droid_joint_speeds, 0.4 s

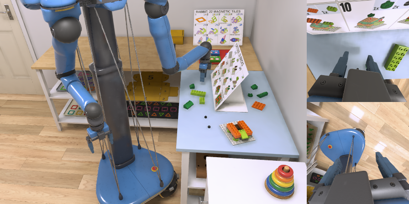R joints -2 -42 128 0 -86 2, 178 -207 817, 0 -1 -100, 0 -100 1, 94. L joints 99 8 89 0 -98 -64, 11 624 814, 0 -1 -100, 58 -81 1, 50. Torso joints 726. Base. Camera 1095 -450 1756, -68 42 -60, 55 83 -5

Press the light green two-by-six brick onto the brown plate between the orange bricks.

[-0.25, -0.03, 0.03, -0.03, 0.01, 0.25, 0.00, 0.01, 0.07, -0.14, 0.01, 0.04, -0.01, 0.46, 0.000, 0.076, -0.215, -0.005]
